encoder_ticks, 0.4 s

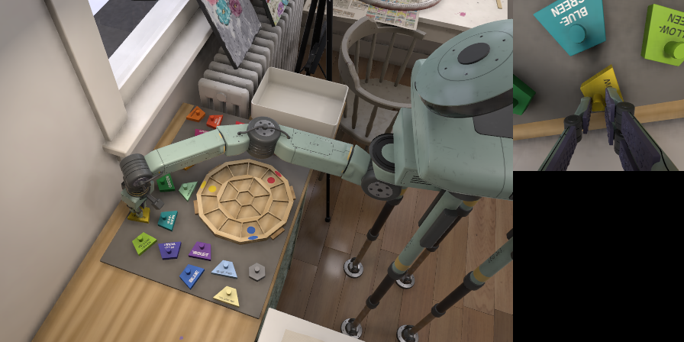R joints 12 97 -89 50 -97 89 -120, 937 134 48, 21 -9 -97, 38 93 0, 17. Torso joints 591. Base. Camera 492 725 1172, 8 -57 -82, -99 -16 2
2184,3152,1030,2619,949,3055,686,17,591,0,0,2048

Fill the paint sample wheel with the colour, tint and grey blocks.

2185,3150,1029,2621,949,3053,687,0,591,0,0,2048
